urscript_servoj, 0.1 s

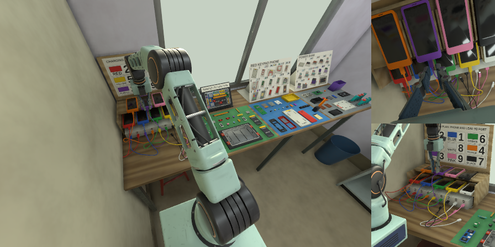R joints -7 50 10 62 -10 63 16, 675 132 172, 9 0 -100, 1 -100 0, 18. Torso joints 372. Base. Camera -5 110 708, 64 -22 -74, -32 -95 0
servoj([-0.1209, 0.8812, 0.1730, 1.0841, -0.1740, 1.1052, 0.2855])
rq_move(222)
set_torso([0.372])
set_base([0.000, 0.000, 0.0000])

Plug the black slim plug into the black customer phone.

servoj([-0.0736, 0.8057, 0.1881, 1.2376, -0.1713, 1.0357, 0.2251])
